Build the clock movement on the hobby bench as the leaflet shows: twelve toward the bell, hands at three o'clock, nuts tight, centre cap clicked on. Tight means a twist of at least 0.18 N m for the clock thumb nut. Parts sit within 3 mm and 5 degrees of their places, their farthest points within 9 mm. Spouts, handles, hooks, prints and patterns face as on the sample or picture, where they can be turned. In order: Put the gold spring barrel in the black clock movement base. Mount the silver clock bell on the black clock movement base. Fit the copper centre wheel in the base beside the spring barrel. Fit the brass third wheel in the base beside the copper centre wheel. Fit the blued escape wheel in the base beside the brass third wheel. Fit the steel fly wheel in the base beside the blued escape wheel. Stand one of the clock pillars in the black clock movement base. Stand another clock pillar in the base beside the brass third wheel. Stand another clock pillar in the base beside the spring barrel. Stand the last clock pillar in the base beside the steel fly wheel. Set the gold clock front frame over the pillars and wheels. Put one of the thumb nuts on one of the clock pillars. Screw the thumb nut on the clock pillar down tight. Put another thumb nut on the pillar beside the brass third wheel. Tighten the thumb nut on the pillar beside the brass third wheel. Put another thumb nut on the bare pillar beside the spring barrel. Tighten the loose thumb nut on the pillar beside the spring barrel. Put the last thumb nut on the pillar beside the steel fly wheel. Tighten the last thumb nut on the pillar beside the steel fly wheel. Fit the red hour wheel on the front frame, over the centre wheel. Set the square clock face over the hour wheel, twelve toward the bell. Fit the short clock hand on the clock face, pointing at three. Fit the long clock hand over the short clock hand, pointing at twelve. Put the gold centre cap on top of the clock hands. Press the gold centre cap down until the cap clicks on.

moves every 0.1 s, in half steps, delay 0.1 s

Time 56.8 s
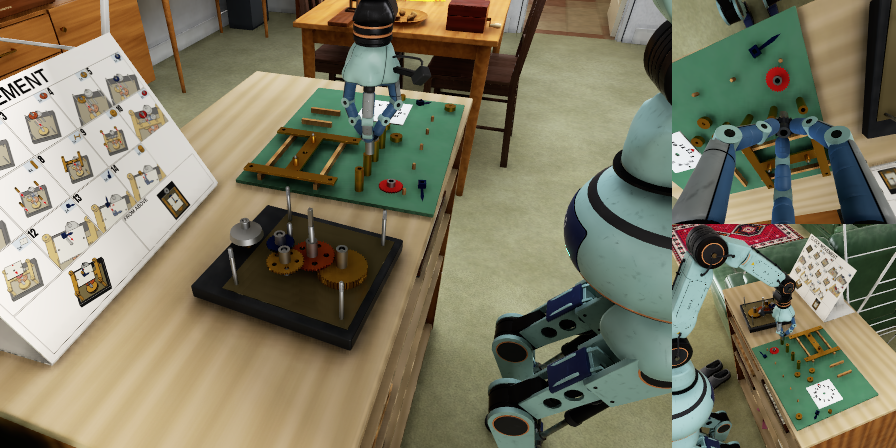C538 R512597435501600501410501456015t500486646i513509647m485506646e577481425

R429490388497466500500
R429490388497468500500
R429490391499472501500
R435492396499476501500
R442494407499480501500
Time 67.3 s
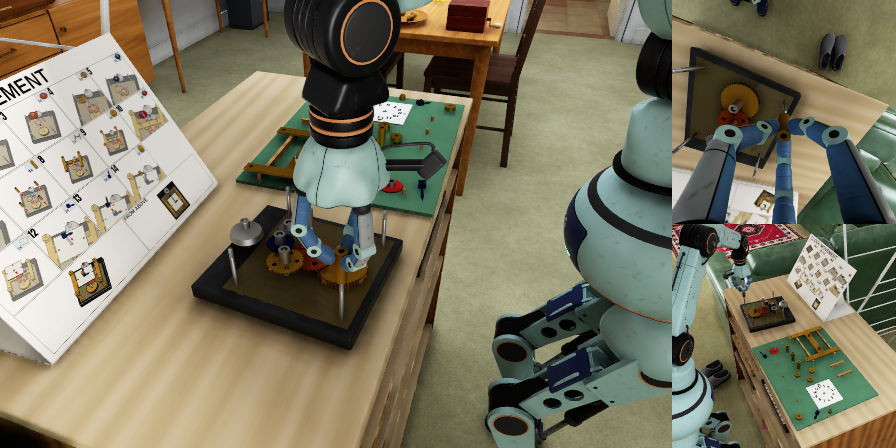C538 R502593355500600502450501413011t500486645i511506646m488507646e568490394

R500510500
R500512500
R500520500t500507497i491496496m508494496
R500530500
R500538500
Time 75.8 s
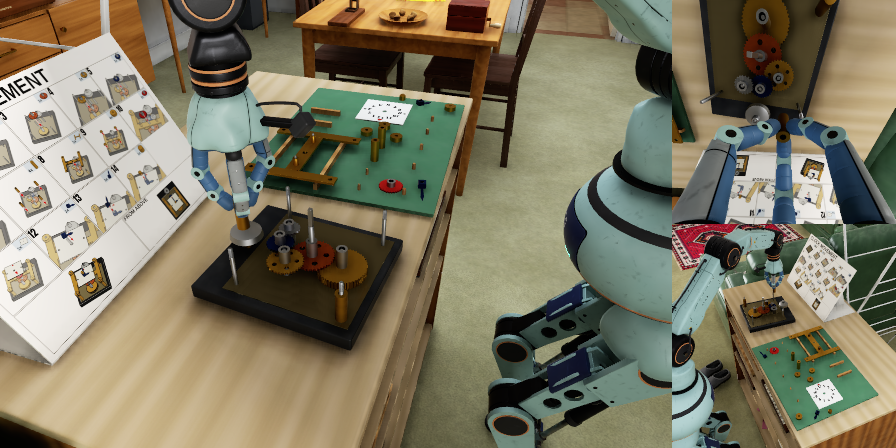C538 R468590374501600500432501426010t500487646i510505646m488507645e549509399

R486508480499496501500
R493506493
R497504497
hold
hold
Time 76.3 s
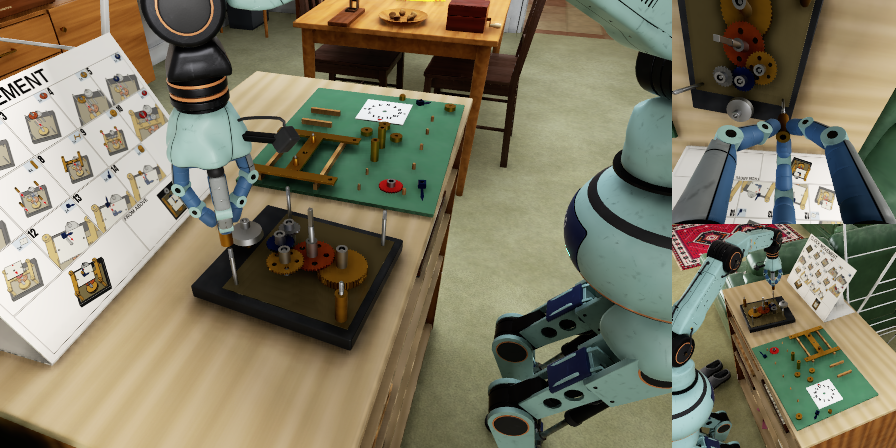C538 R466591371500600500434500425010t500487646i510505646m488507645e547513397

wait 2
R501506499501500501500i490496495
R504510499503500500500
R504512499503500500500
R503512500
R500510500
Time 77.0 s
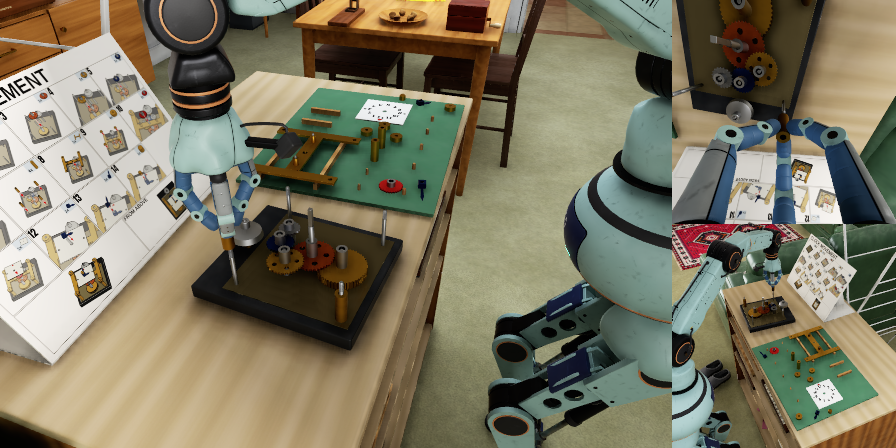C538 R467593371500600502434501425010t500487646i510506646m488507645e548512396

R500510500
R500520500
R500530500
R500538500
R500542500
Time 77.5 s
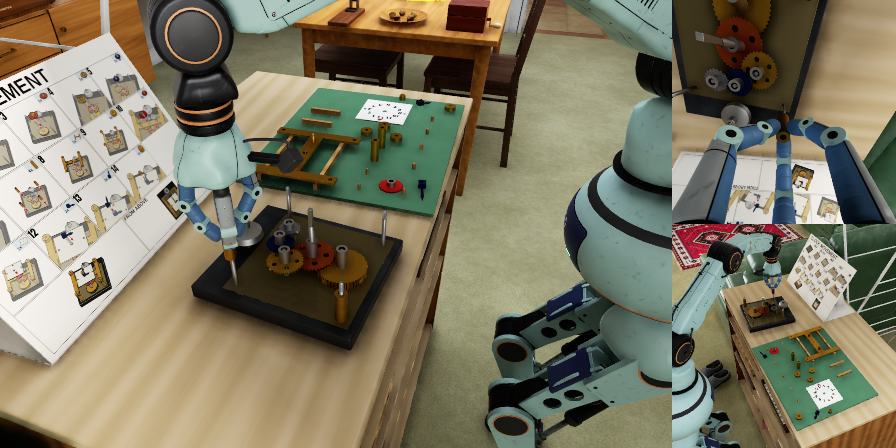C538 R467599371500600501434501425010t500487646i510506646m488507645e546515396

R500542500
R500538500
R501528501
R500518500
hold
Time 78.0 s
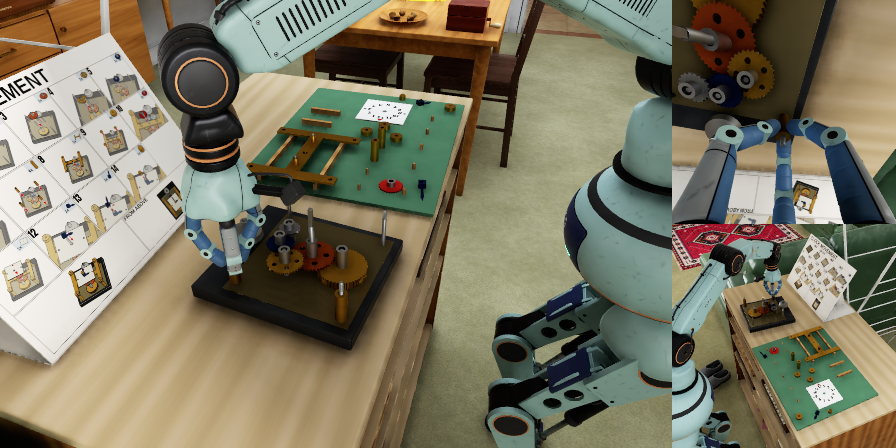C538 R467608371500600501434501425010t500487646i510506646m487507645e545517396

R500502500
hold
hold
Rt500505498i492496496m507496497
Rt500502499i497499499m503499499
Rt500499500i501501500m499501500
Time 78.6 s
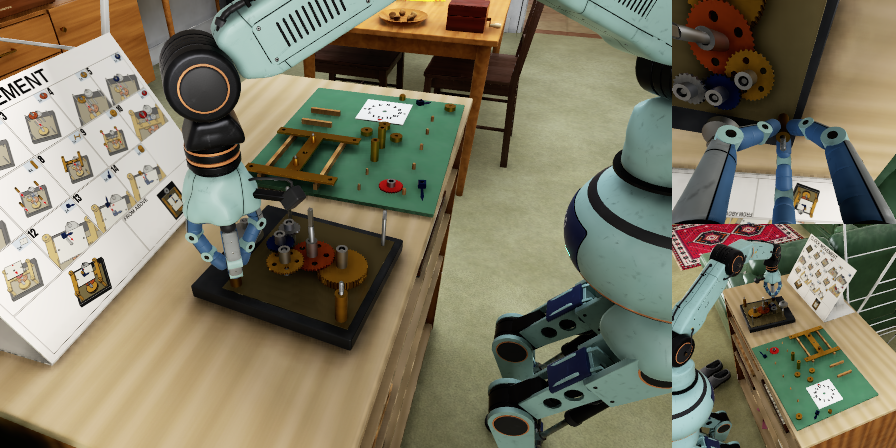C538 R467609371500600501434501425011t500487646i510506646m487507646e545518396

Rt500497500i503502500m497502500
Rt500496500i503502500m497502500
hold
Ri504502500
Rt500498500
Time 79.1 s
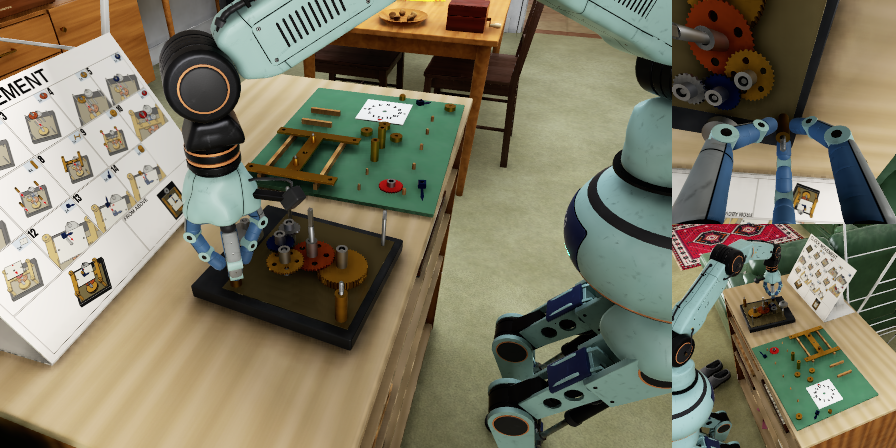C538 R467609371500600501434501425020t500482646i514509646m484509646e545518396

R500496500
R500482500i502501500m499501500
R503466506500502500500t500499501
R516458526500506500500
R530456552500510500500
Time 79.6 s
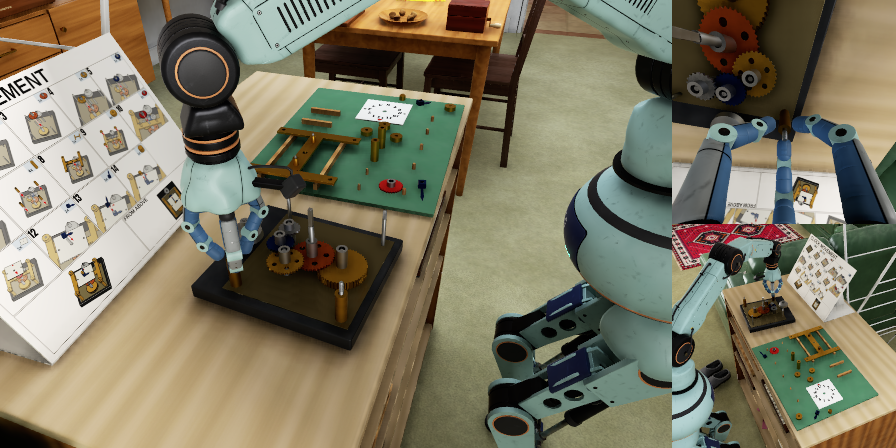C538 R468603373500600501432501427024t500480647i517510646m483510646e547513397

R546466580500516500500
R557482600500520500500
R564492611500524500500
R566498613499528499500
R568500618500530497500
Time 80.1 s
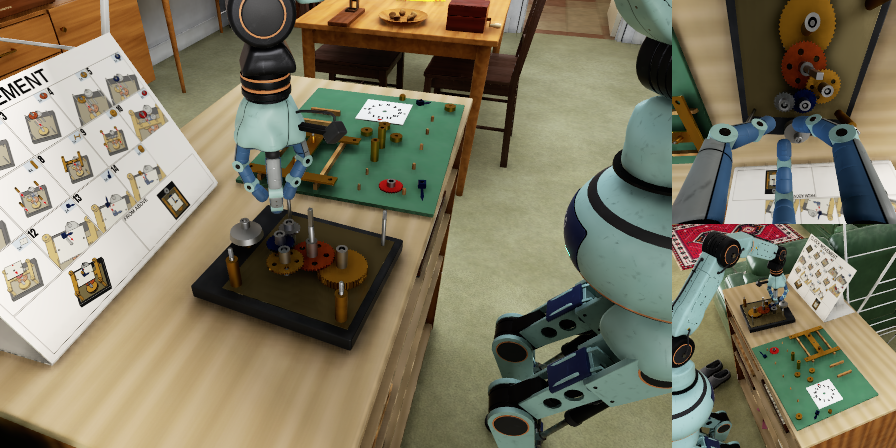C538 R484598399499600500419500442024t500480647i517510646m483510646e559494412

R568500618501532499500
R565500615501532499500
R566500616500532500500
R568500618500530500500
R568500615501530499500
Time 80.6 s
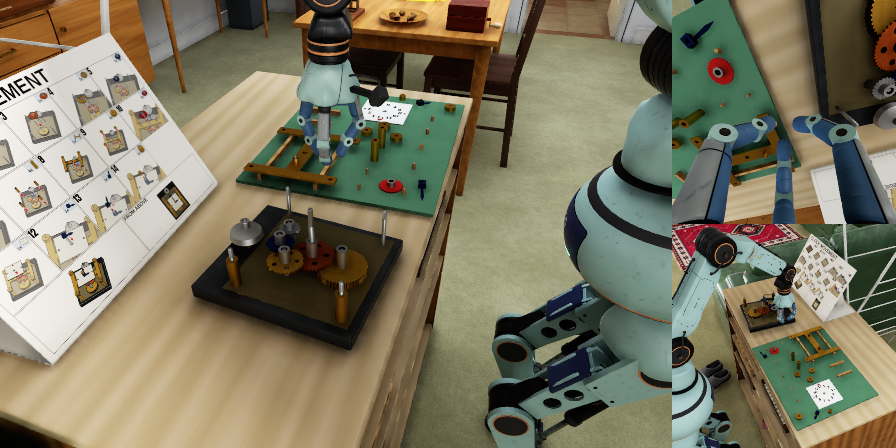C538 R502599431499600500405499468024t500480647i517510646m483510646e572484425

R566502613500528497500
R562504609501524499500
R554510595501518499500
R541516572501512499500
R523522544501506499500
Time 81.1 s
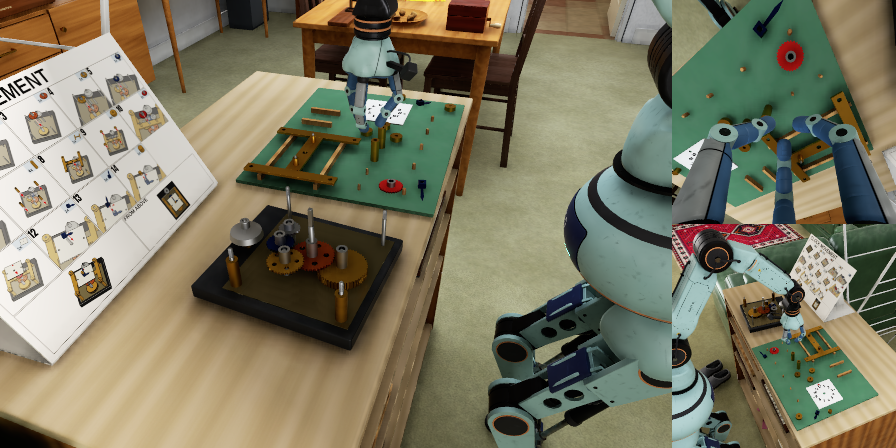C538 R517600456500600500401500487024t500480647i517510646m483510646e579481433

R512524522501504499500
R505520509
R503510506
R500504503
hold
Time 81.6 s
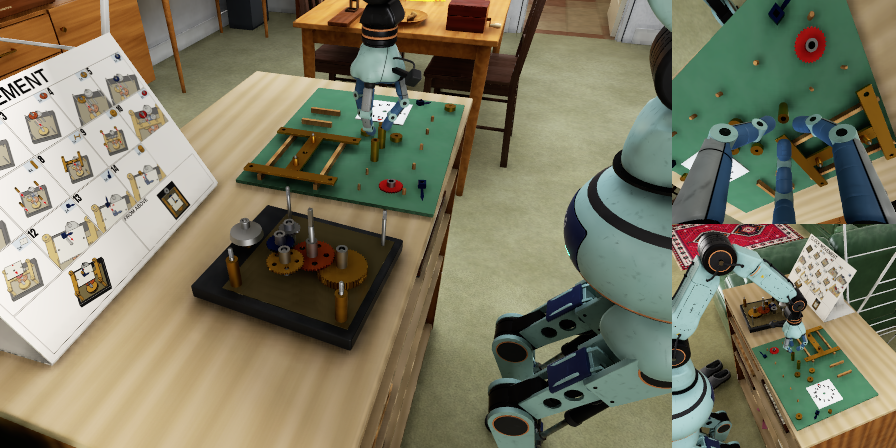C538 R519605461500600500401500489024t500480647i517510646m483510646e577483436

hold
hold
R501510499
R501522499499502501500
R501532499
R503536500
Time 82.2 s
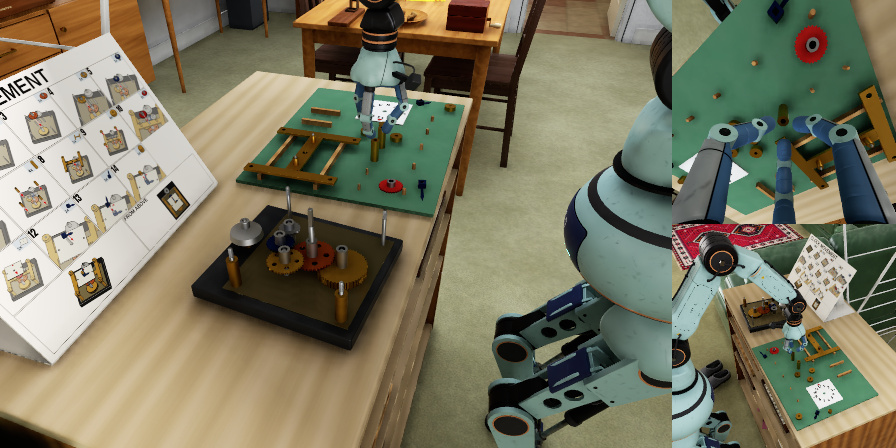C538 R519608461500600500401500490024t500480647i517510646m483510646e575484437

R501530501
R500520500
hold
hold
R500500500
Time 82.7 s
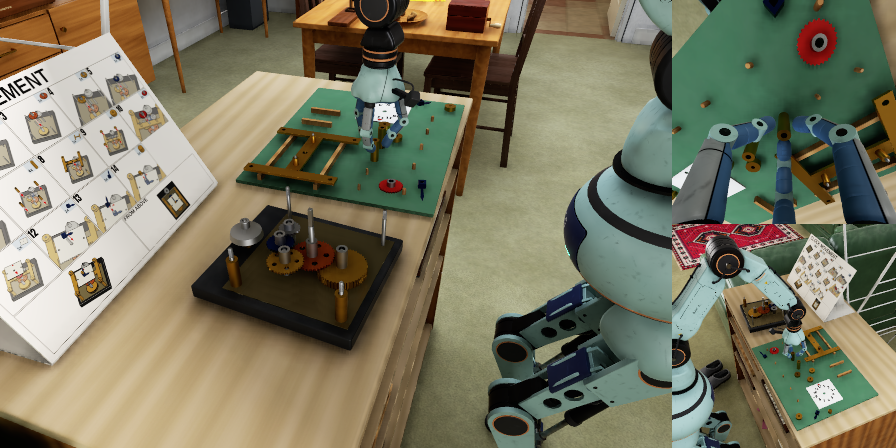C538 R520614461500600500401500490024t500480647i517510646m483510646e573486438

hold
Rt500506500i497498501m503498501
hold
Rt500506499i496498500m504498500
Rt500503500i495497500m505497500
Rt500504499i495497498m505497498
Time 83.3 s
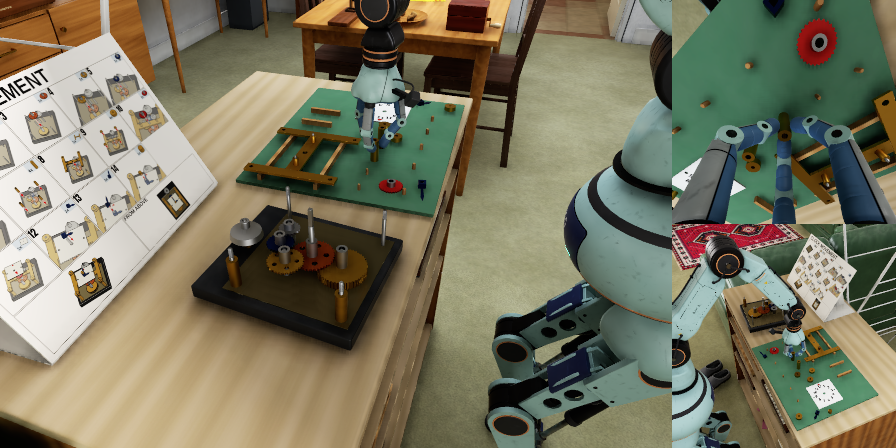C538 R520614461500600500401500490015t500486647i514508647m486508647e573486438

Rt500507497i492495495m508495495
R500498500t500509495i490494493m510494493
R500488500t500508496i491495495m509495495
R500476497
R499462482500496500500
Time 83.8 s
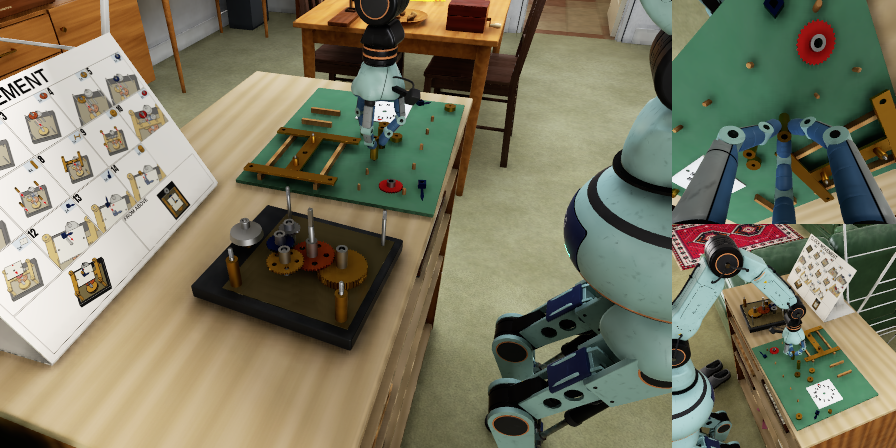C538 R520611461500600500401500490011t500488646i512507646m488507646e574485437

R498454460500492500500i491494495m509494495
R498454431500484500500
R497462404500476500500
R497466384499468499500
R496468377499464499500
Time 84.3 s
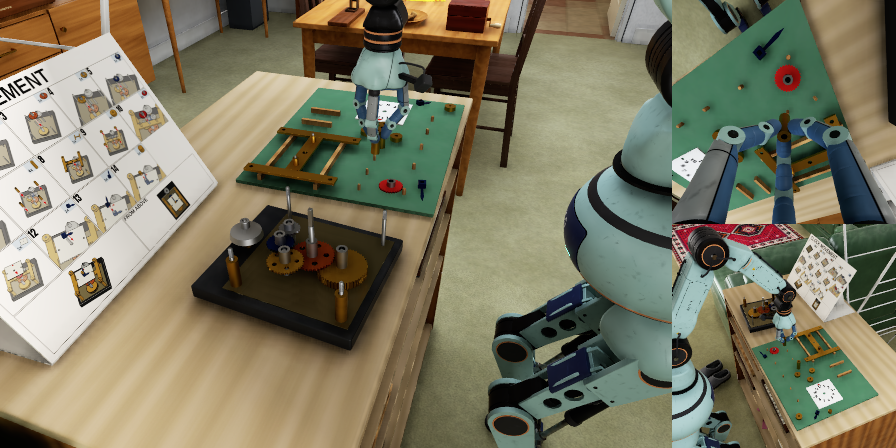C538 R519601444499600500403500475011t500488646i512507646m487507646e580480430

R496470377500462500500
R496470377500462500500
R496470374499464499500
R497472378497466500500
R497476390497472500500
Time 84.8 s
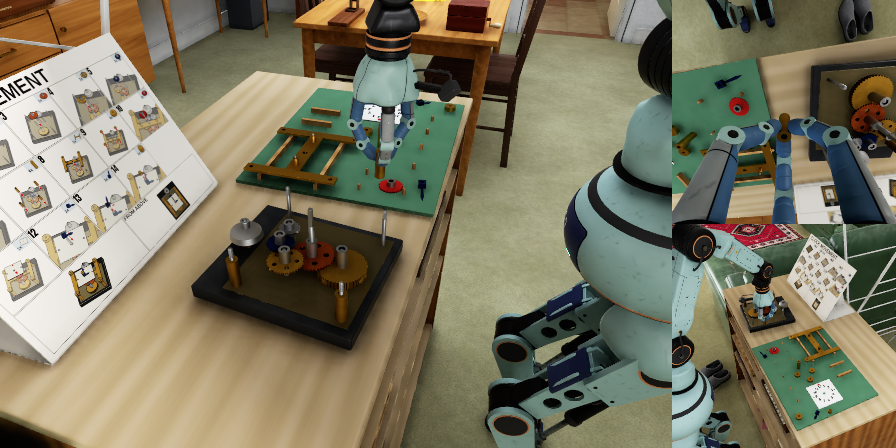C538 R518592407500600501419500441011t500488646i512507646m487507646e586476417

R498482405499480499500
R497496436499488499500
R497508467497494500500
R498508486
R499504493t500508496i492494496
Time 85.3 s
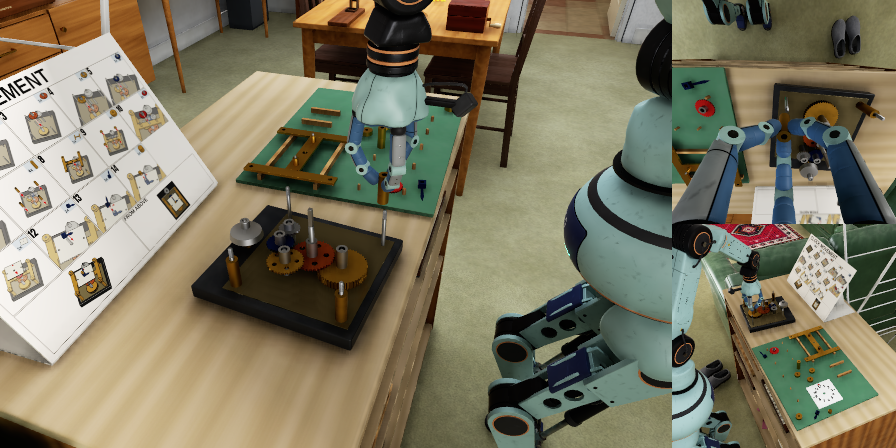C538 R518591392500600500426500433011t500488646i512507646m487507646e584477413

hold
hold
hold
R503506500
R506512497501500499500
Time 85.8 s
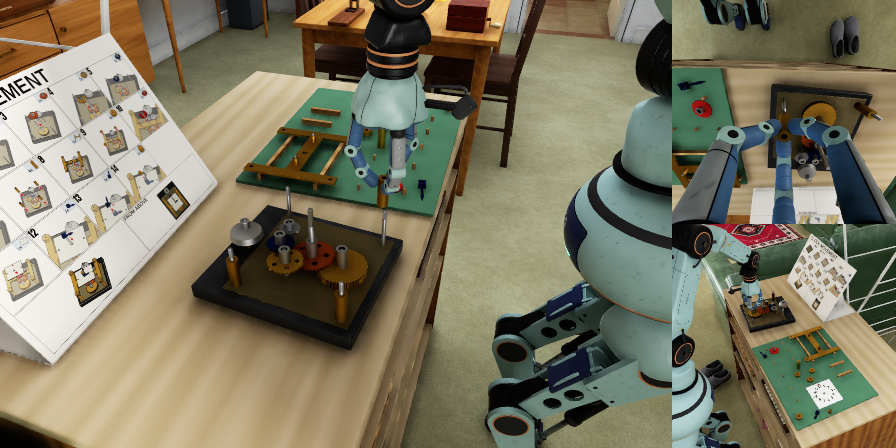C538 R518591391500600500426500433011t500488646i512507646m487507646e584477412

R506512497
R501510499
R500510500
R501512501
R501520501
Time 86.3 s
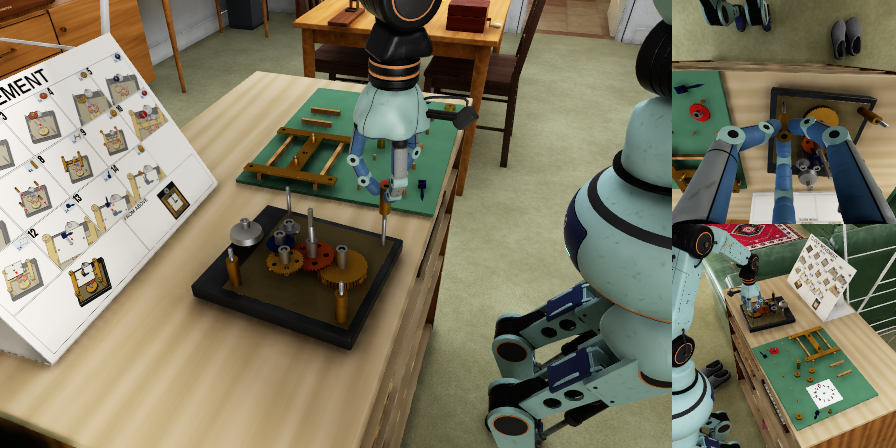C538 R518595391501600500426501433011t500488646i512507646m487507646e582478412

R500528500
R500536500
R500542500
R500542500
R500540500
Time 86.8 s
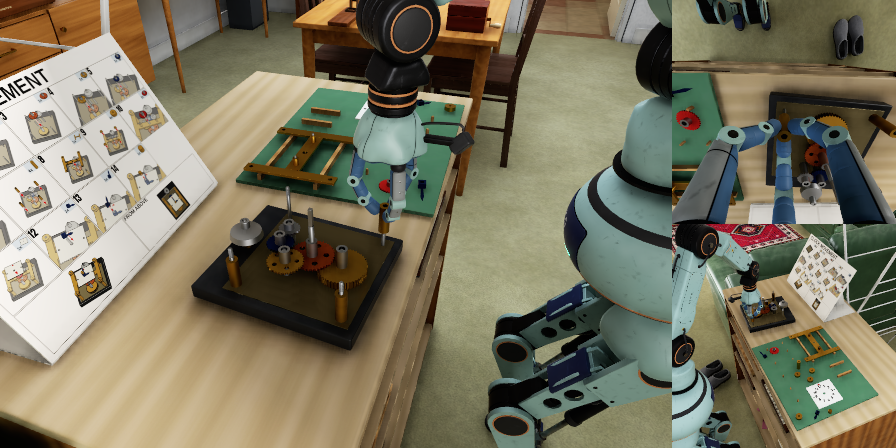C538 R518605391501600500426501433011t500488646i512507646m487507646e577481410

R500530500
R500518500
hold
R500502500
hold
hold
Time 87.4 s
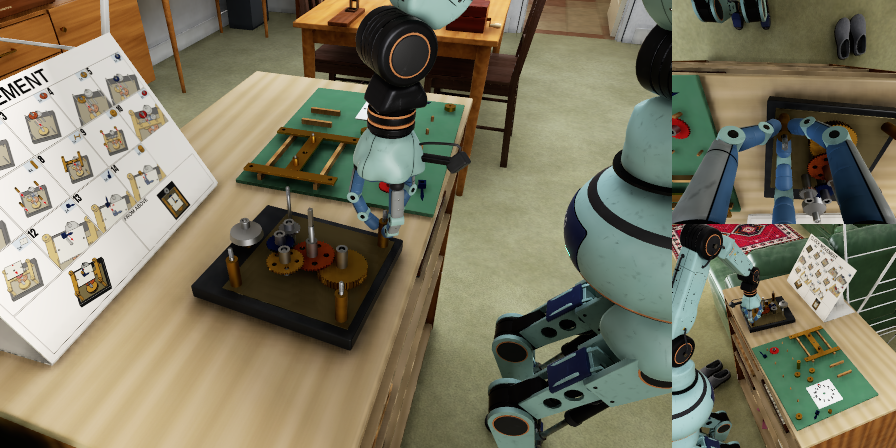C538 R519609391501600500426501433011t500488646i512507646m487507646e574483410

Rt500507497i494496497m507496497
Rt500502499i498499499m502499499
Rt500499500i501501500m499501500
Rt500497500i503501500m497501500
Rt500495500i504502500m496502500
hold
Rt500496500m499501500
Ri502501500
R500498500t500498500m500501500
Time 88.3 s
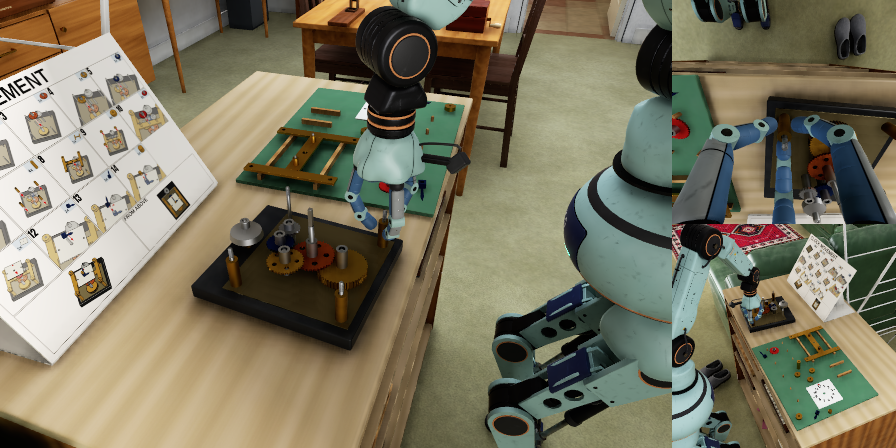C538 R518609391501600500426501433022t500482646i516509646m483509646e574483410

R500484500
R500468503
R501450518500506500500
R502442540500514500500
R505454567501518499500
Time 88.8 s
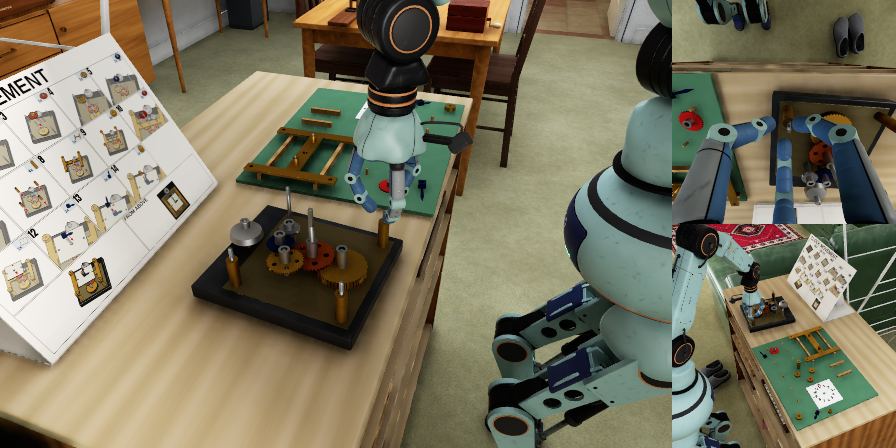C538 R519600395500600500422500437024t500480646i517510646m483510646e580479413

R506470588501522499500
R506486608500530500500
R507498623500538500500
R508506628500540500500
R508512628503542500500
